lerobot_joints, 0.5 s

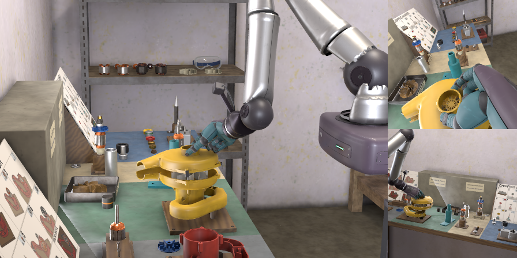R joints 45 50 30 135 44 -75 45, 430 -225 176, 74 -22 -64, -29 -96 0, 27, tips 14 17 124, 14 74 125, 6 45 62, -10 43 56, -22 42 51. Torso joints 832. Base. Camera 684 1329 604, -16 -96 -23, -99 16 1
{"j1.pos": 45.4, "j2.pos": 50.4, "j3.pos": 30.1, "j4.pos": 134.8, "j5.pos": 43.6, "j6.pos": -74.9, "j7.pos": 45.3, "grip.pos": 28, "thumb_x.pos": 13.6, "thumb_y.pos": 17.5, "thumb_z.pos": 124.2, "index_x.pos": 13.9, "index_y.pos": 74.2, "index_z.pos": 125.1, "middle_x.pos": 6.2, "middle_y.pos": 45.2, "middle_z.pos": 62.3, "ring_x.pos": -10.4, "ring_y.pos": 43.0, "ring_z.pos": 55.7, "little_x.pos": -22.1, "little_y.pos": 42.4, "little_z.pos": 50.7, "t1.pos": 832.1, "forward.pos": 0.0, "left.pos": 0.0, "turn_left.pos": 0.0}

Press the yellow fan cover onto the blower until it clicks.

{"j1.pos": 46.0, "j2.pos": 54.8, "j3.pos": 27.3, "j4.pos": 134.8, "j5.pos": 35.4, "j6.pos": -78.2, "j7.pos": 50.2, "grip.pos": 13, "thumb_x.pos": 17.7, "thumb_y.pos": 59.4, "thumb_z.pos": 108.3, "index_x.pos": 21.1, "index_y.pos": 34.0, "index_z.pos": 109.2, "middle_x.pos": 6.2, "middle_y.pos": 44.4, "middle_z.pos": 62.8, "ring_x.pos": -10.7, "ring_y.pos": 43.3, "ring_z.pos": 55.6, "little_x.pos": -21.6, "little_y.pos": 42.0, "little_z.pos": 51.1, "t1.pos": 832.2, "forward.pos": 0.0, "left.pos": -0.2, "turn_left.pos": 0.0}
